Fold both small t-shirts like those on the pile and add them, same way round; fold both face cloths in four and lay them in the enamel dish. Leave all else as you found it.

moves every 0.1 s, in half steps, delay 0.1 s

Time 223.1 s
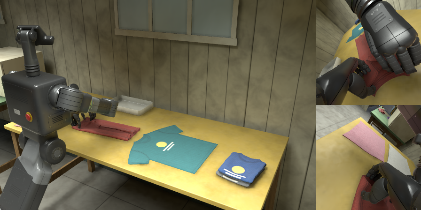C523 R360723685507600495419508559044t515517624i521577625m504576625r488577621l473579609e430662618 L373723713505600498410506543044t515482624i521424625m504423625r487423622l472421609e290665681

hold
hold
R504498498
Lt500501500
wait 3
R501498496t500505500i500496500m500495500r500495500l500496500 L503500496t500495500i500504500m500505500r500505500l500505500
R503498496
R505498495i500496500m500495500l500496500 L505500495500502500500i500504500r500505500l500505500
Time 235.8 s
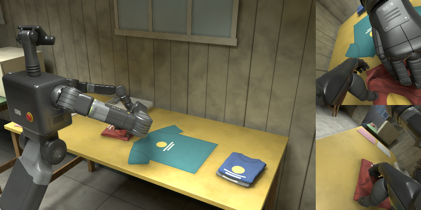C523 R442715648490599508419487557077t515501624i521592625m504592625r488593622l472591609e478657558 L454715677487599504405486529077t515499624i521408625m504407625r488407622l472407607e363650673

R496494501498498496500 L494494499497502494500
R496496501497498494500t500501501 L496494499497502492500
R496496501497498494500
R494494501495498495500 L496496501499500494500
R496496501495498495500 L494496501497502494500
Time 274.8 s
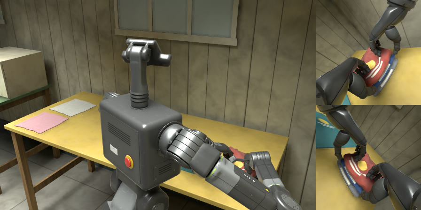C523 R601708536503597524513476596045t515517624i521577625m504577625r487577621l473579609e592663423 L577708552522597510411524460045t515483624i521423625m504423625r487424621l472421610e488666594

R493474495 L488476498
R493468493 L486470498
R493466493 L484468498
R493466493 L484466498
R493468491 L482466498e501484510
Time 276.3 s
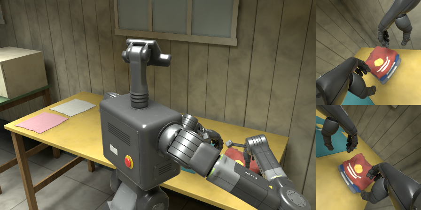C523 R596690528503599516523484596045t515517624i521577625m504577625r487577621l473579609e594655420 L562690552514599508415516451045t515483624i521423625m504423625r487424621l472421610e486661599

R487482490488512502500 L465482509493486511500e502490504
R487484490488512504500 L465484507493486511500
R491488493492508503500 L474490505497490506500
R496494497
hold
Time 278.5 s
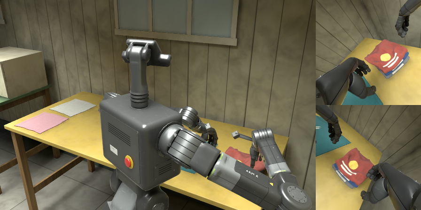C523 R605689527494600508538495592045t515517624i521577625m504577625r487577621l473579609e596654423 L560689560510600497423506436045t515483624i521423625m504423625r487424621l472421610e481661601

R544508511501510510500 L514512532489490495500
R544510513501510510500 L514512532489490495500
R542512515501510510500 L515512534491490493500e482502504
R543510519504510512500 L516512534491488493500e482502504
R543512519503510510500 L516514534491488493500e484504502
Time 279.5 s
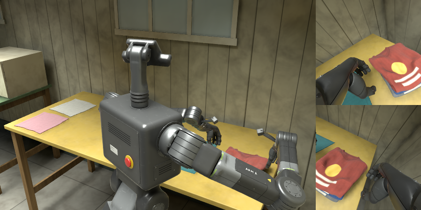C523 R626696537477596515554500584045t515517624i521577625m504577625r487577621l473579609e597658436 L570697577522596483437500422045t515483624i521423625m504423625r487424621l472421610e473664602

R526516529505508507500 L516516534493488493500
R522518531507508507500 L518518534493490491500
R520518532507510507500 L518518530495492491500
R518520532505508505500 L518516528497492492500
R518518532505508505500 L519514524497492492500
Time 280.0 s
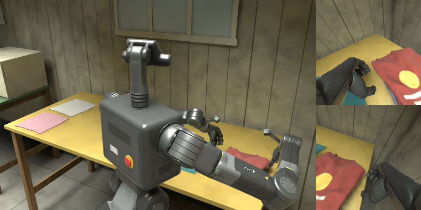C523 R632701545471593521560500580045t515517624i521577625m504577625r487577621l473579609e597661446 L576702586530593480444500417045t515483624i521423625m504423625r487424621l472421610e472667600

R518520528505508505500 L521516522497492494500
R517518526504506503500e498502533 L520516518497492494500
R515516524504504503500e498500531 L518514516497494494500
R511514523504504503500 L516512514497496494500
R509514521502506504500 L514512512498496496500
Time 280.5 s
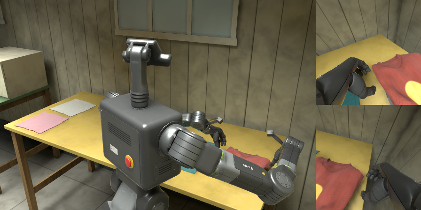C523 R637707553468591526564500577045t515517624i521577625m504577625r487577621l473579609e596663454 L581706590535591479449500414045t515483624i521423625m504423625r487424621l472421610e474669598

R506510515502504502500 L511508509
L505502505500498498500
hold
hold
hold
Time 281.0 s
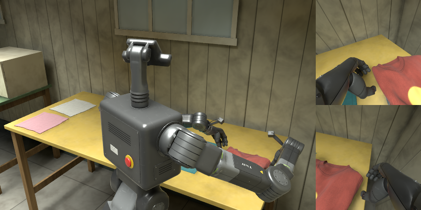C523 R638708555468591528565500576045t515517624i521577625m504577625r487577621l473579609e596663457 L583708592537591479450500413045t515483624i521423625m504423625r487424621l472421610e475670598

R498500498500502500500 L500500498
R496502497 L502502498
R493502495500504500500 L503504496
R491504493500504500500 L503504496
R489506495500504500500 L505504493e510498499
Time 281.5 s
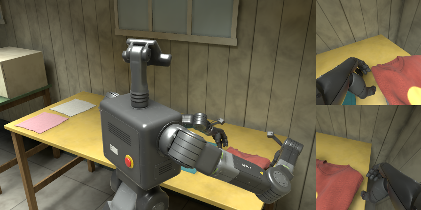C523 R637709554468591528567500574045t515517624i521577625m504577625r487577621l473579609e595664455 L584709591537591479450500413045t515483624i521423625m504423625r487424621l472421610e476670597

R488504498 L507504493
R488504502 L507504493
R488504504 L507506495
R485506506 L507506495
R483506508 L509504493
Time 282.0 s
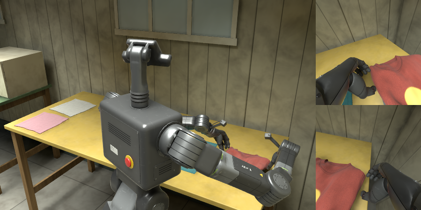C523 R634711554469591529568500574045t515517624i521577625m504577625r487577621l473579609e595665454 L586711590536591479450500413045t515483624i521423625m504423625r487424621l472421610e478670596

R481504510 L511504491
R481504510 L511504493
R481504508 L509504495
R481502508 L507502495
R483502508 L507502493
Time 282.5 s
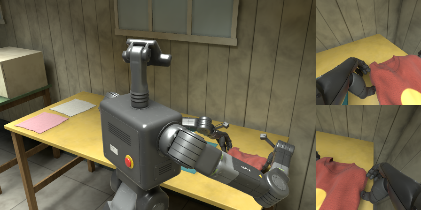C523 R630713557469591529568500574045t515517624i521577625m504577625r487577621l473579609e594667455 L589712588536591479450500413045t515483624i521423625m504423625r487424621l472421610e481671594

R485502506 L507502493
R485502506 L507502493
R487500506 L507502495
R489500505 L505502495
R489502505 L503502496
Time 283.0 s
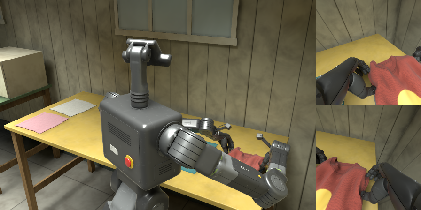C523 R627713558469591529568500574044t515517624i521576625m504577625r487577621l473579609e593668455 L591713587537591479450500413045t515483624i521423625m504423625r487424621l472421610e483672593

Ri501500501 Li500501500
R494500501
hold
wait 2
R500500498 L496498502
R503500496 L494498503
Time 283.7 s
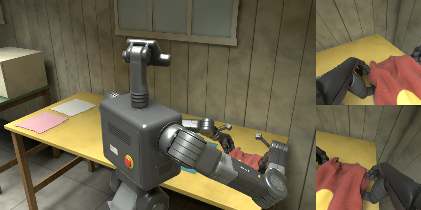C523 R627713559469591529568500573044t515518624i521576626m504577625r487577621l473579609e593668455 L592713587537591479450500413044t515483624i521424625m504423625r487424621l472421610e483672592

R507500495m499500500 L491498505
R511498493i500500499 L489498505t499500501
R511496493 L487498506
R513494490i499500499 L487496506t499500500
R513494490m501500500 L485494506t500500499
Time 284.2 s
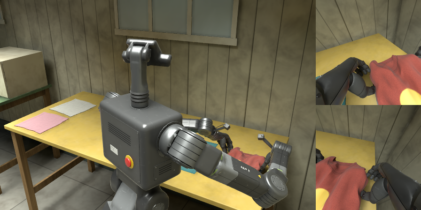C523 R629714557469590529568500574044t515517624i522576625m503577625r487577621l473579609e593668455 L589713588537591479450500413044t514483625i521424625m504423625r487424621l472421610e482672593

R513494490 L483494508i500499500
R513492490i500500501 L481494508
R515488490500500498500 L479492509500500502500e486490514
R514480486498498496500 L475484507502500504500
R512470482495496495500 L472474506505500507500
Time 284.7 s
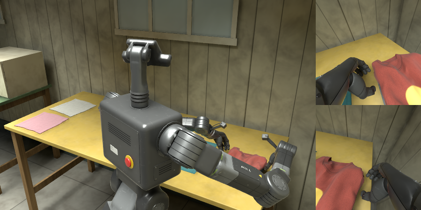C523 R634712554469591528567500574044t515517624i521576626m504577625r487577621l473579609e594666454 L584712590535591480450500413045t514483624i521423625m504423625r487424621l472421610e477670596

R508462481495496493500 L470468502507500511500
R504458481493494493500 L469464498508500513500
R498458482493492491500 L471464494508500513500
R490460483493492491500e514474484 L473464491506500513500
R479464480491492491500 L472462487506500513500
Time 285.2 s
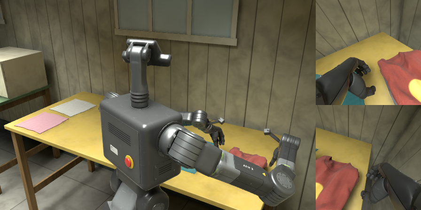C523 R635702550475594521563500577044t515517624i521576626m504577625r487577621l473579609e597661450 L577704590526596485450500413045t514483624i521423625m504423625r487424621l472421610e476666599

R471462478491490489500 L472460483508500515500
R465462476491488489500 L471462481508500515500
R461466477493488489500 L473462479508500513500
R459468477493488489500 L475466479508500513500
R457470479493488491500 L477466479507500511500
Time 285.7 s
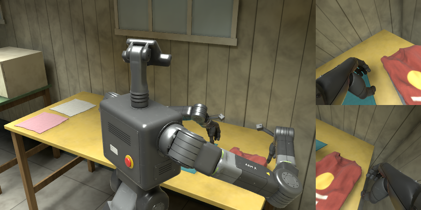C523 R626694543483598512556500583044t515517624i521576626m504577625r487577621l473579609e599657443 L570694586514599492451500413045t514483624i521423625m504423625r487424621l472421610e480662601

R461472481493488491500 L479470480505500511500e519480504
R466476484495490491500 L482474482505502509500
R476484489495494495500 L489484489
L493492495500500502500
R496498501
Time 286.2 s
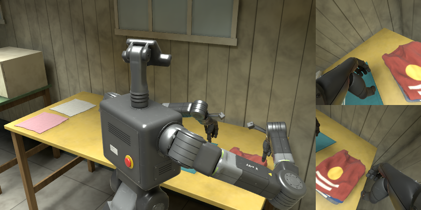C523 R620689540488599507550500587044t515517624i521576626m504577625r487577621l473579609e600654439 L566690582508600496450500413045t514483624i521423625m504423625r487424621l472421610e482659601

hold
hold
L498498500 B501503504
B502513516
B503526533
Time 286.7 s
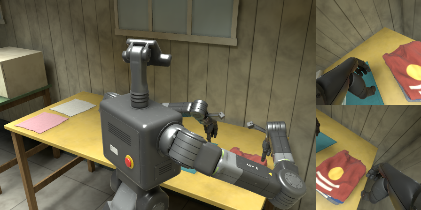C523 R619690544487599507548500588044t515517624i521576626m504577625r487577621l473579609e599655444 L564689585507600496452500412045t514483624i521423625m504423625r487424621l472421610e479659603

B504539548
B505547559
B505552565
B504552566
B504547559
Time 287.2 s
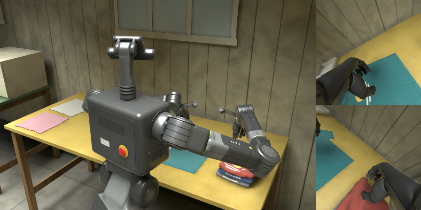C523 R587690593487599503528501596044t515517624i521576626m504577625r487577621l473579609e591655490 L524690621509600497472500404045t514483624i521423625m504423625r487424621l472421610e438659619

B504538548
B503527534
B501514517
hold
hold
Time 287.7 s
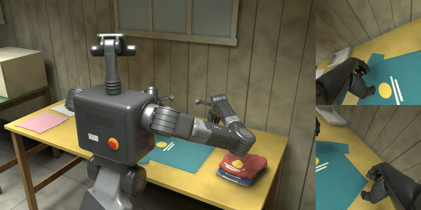C523 R568689613487599502517501598044t515517624i521576626m504577625r487577621l473579609e583654511 L503690634509600498483500402045t514483624i521423625m504423625r487424621l472421610e418659623

hold
hold
L493500505500500500500
L494498503
hold
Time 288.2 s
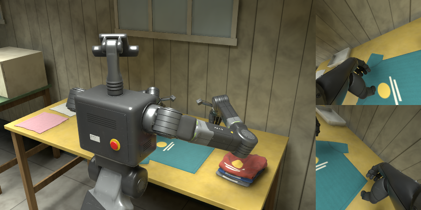C523 R568689612486599502518501598044t515517624i521576626m504577625r487577621l473579609e583655511 L503690634509600498483500402045t514483624i521423625m504423625r487424621l472421610e418659623

hold
hold
hold
R498502500500504498500 L491500509500502500500
R496508502499506496500 L484504520500506502500
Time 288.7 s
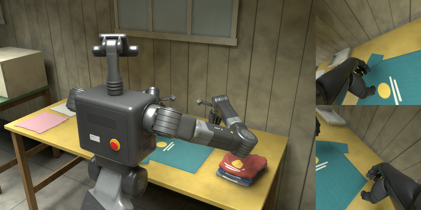C523 R569690612487599502519500598044t515517624i521576626m504577625r487577621l473579609e583655511 L503690634509600499482500402045t514483624i521423625m504423625r487424621l472421610e418659623

R496512502499508494500 L481508527501508504500
R496514502499510494500 L480508529500510502500
R498516502499512494500 L478510531500510502500
R498520502499512494500 L478514533501510504500
R498524502499512494500 L478518533502510504500
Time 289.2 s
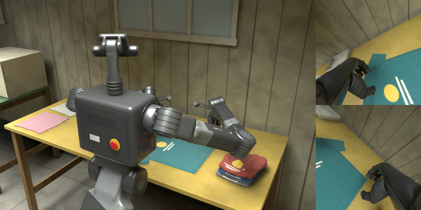C523 R569694613492600502527500596044t515517624i521576626m504577625r487577621l473579609e582657512 L498693642505600498474500403045t514483624i521423625m504423625r487424621l472421610e411658624

R499526504497512494500 L476520533502510504500
R499528504497512494500 L476524535502512502500
R499528504497512494500 L478526535500512502500
R498532502499512494500 L480530531500510502500
R498532502499510494500 L480530531502510504500
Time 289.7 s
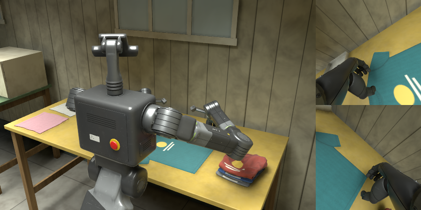C523 R569702614496600501537500593044t515517624i521576626m504577625r487577621l473579609e579660514 L493699651502600499465500406045t514483624i521423625m504423625r487424621l472421610e404658623

R500534502499510494500 L481534529502510502500
R500532502498510496500 L483534526502510502500e484498498
R498534500498508498500 L487538522500510502500
R500534500500508498500 L488536520500508502500
R500532500500506498500 L490536515500508500500
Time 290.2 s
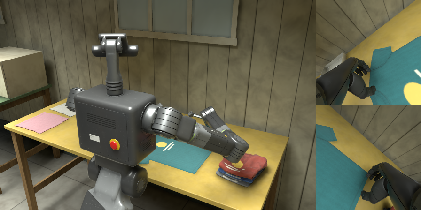C523 R569711615499600500545500589044t515517624i521576626m504577625r487577621l473579609e577665516 L489709658500600499457499410045t514483624i521423625m504423625r487424621l472421610e400658622

R498532500500506498500 L492534513502506500500
R498530500502506498500 L493532511502506500500
R500530500 L497534508500506500500
R502528498500504500500 L497534506
R500524498 L499532506502504498500
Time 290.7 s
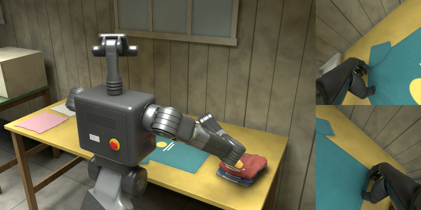C523 R569720615500600500549500587044t515517624i521576626m504577625r487577621l473579609e574668516 L488718661500600499452499412045t514483624i521423625m504423625r487424621l472421610e399661621

R500522498502502500500 L497528504
R498518498502502500500 L498524502502502500500
R498510498e500500502 L498514500
L500504498
hold
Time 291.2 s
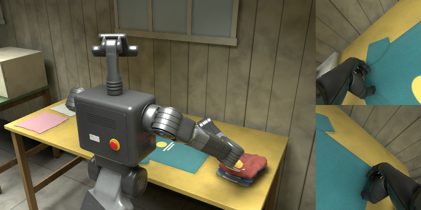C523 R569724615500600501550499587044t515517624i521576626m504577625r487577621l473579609e573669516 L488724662500600501450501413045t514483624i521423625m504423625r487424621l472421610e399663620

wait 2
Li500501500
R502500498
hold
L502498498
hold
L500498498
